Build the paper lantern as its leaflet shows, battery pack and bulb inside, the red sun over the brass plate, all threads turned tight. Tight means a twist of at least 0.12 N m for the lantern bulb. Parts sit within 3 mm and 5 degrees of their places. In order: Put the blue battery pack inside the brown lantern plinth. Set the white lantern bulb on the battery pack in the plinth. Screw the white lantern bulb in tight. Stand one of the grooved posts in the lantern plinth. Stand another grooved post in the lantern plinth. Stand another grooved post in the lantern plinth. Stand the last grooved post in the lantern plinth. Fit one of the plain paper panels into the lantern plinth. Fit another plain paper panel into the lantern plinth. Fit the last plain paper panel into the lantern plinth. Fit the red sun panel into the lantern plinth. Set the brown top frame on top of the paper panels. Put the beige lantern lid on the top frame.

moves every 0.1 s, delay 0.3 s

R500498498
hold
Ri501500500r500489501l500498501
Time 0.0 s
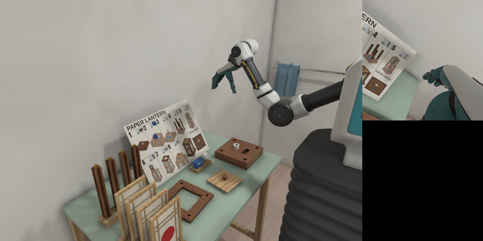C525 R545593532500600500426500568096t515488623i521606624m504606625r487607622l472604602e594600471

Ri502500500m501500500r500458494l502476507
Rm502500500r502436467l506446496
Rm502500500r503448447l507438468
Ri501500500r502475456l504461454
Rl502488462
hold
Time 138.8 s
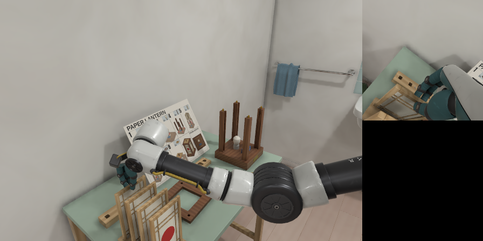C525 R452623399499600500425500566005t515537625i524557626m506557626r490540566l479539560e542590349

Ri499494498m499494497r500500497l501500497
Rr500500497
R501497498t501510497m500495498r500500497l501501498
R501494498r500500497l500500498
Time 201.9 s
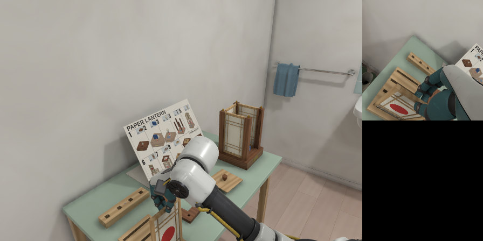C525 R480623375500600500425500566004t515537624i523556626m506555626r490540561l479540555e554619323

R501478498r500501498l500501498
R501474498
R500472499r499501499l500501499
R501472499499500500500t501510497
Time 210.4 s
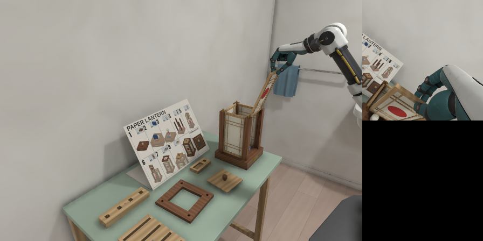C525 R591563494472593525429462559004t515537625i523556626m506555626r489543556l478541551e650583419

R496497501499501498500
R491496505497501496500
R483495512494501493500
R477495517492501490500
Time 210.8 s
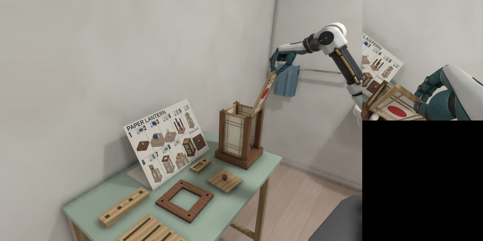C525 R591563494472593525429462559004t515537625i523556626m506555626r489543556l478541551e650583419

R473498518490500488500
R474503516490500488500
R480512513492500490500
R486521510494500492500
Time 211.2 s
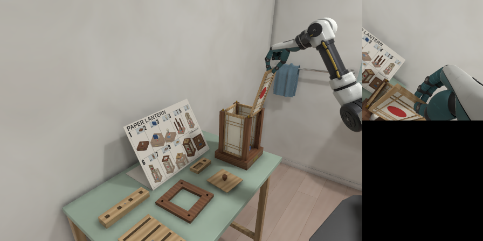C525 R586562499480596519427472563004t515537625i523556626m506555626r489543556l478541551e631580424

R493534506497501495500
R496545503
R498554499500500499500
R499557499
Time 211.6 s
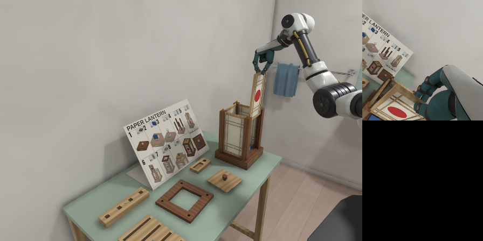C525 R578567504493599507424490565004t515537625i523556626m506555626r489543556l478541551e612570426

R500557498
R500558498
R500552498
R500544498
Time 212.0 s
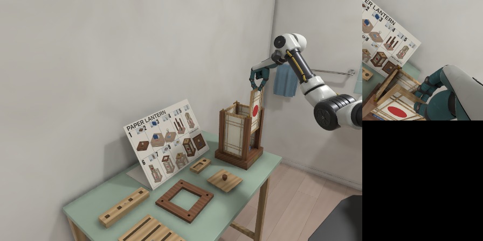C525 R577587505495600505424493565004t515537625i523556626m506555626r489543556l478541551e615582423

R500532498
R499522498
R499509498
hold
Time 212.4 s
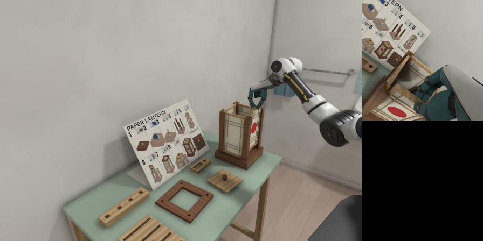C525 R577608505495600505424493565004t515537625i523556626m506555626r489543556l478541551e619592418

R500498498
hold
hold
Rt500505499i500498500m500497499
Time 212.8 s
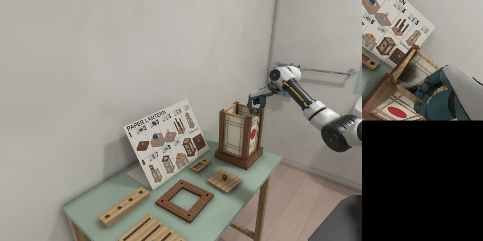C525 R577614505495600506424492565004t515537625i523556626m506555626r489543556l478541551e620595416

Rt499500500i500499500m500499500
Rt500498500i500502500m500502500
Rt500496500i500504500m500504500
Rt500491499i500510499m500511499r500499502l500499502
Rt500492499r501496503l500499504
Rt500495500i500505500m500506500r500499505l500499503
Rt500499500m500501500r500499503l501499505
Rr500500506
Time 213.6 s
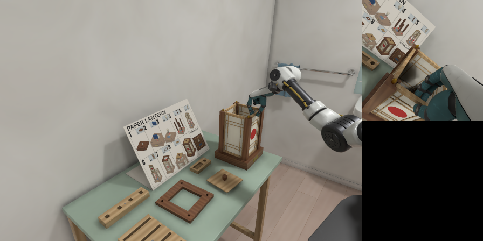C525 R577614505495600505424493565013t515532625i524560626m507560626r489543556l478541551e620595416

Rt500501500r500499505l501499504
Rr500499504
Rr500500502
R500497498l500500501
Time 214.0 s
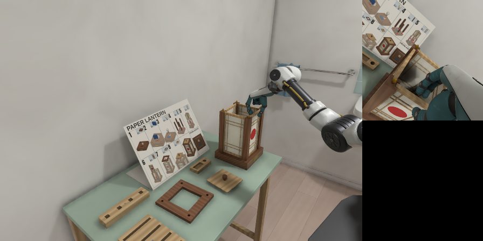C525 R577614505495600506424493565023t515528624i524565626m507566626r490541561l478540557e620595416

R500494498
R500490498
R500484499
R500478499t500489500i500512500m500511500
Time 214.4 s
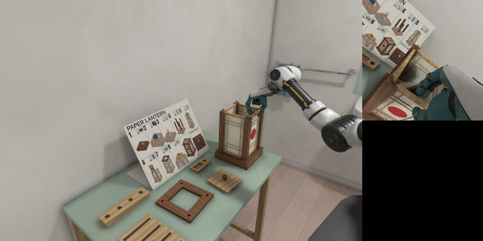C525 R577614505495600506424493565023t515528624i524565626m507566626r490540566l478539559e620595416

R500473498t500487500i500514500m500513500
R500471498
R500473498
R500477499
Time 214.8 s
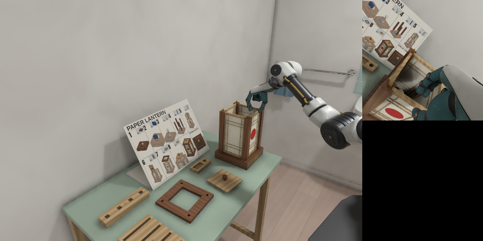C525 R577608505495600506424492565033t515523625i524571626m507571626r490540566l478539560e619593418

R500483498
R500489498
hold
hold
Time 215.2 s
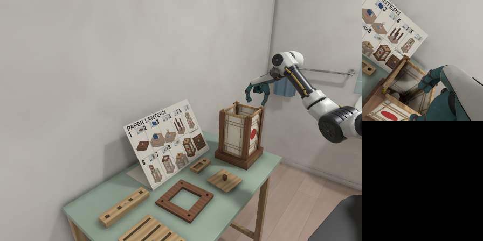C525 R577599505495600506424492565049t515515624i524579626m507579626r490540566l478539560e618589420

hold
B500502504
B501509516
B501518534
B502527550
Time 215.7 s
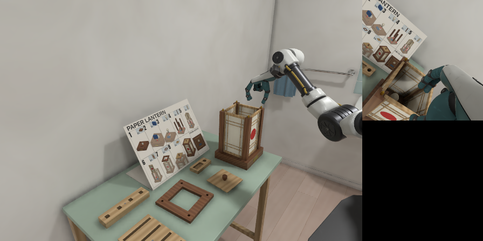C525 R577597505495600506424493565049t515515624i524579626m507579626r490540566l478539560e617588420

B502534563
B502538569
B501538570
B501535565
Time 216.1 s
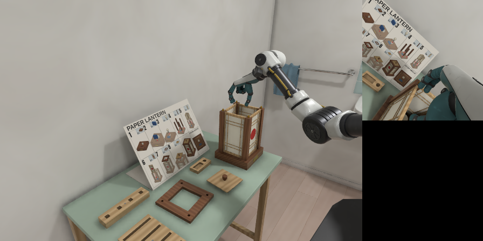C525 R552598498494600505418492557049t515515624i524579626m507579626r490540566l478539560e603588418

B501529554
B501521539
B501510520
hold
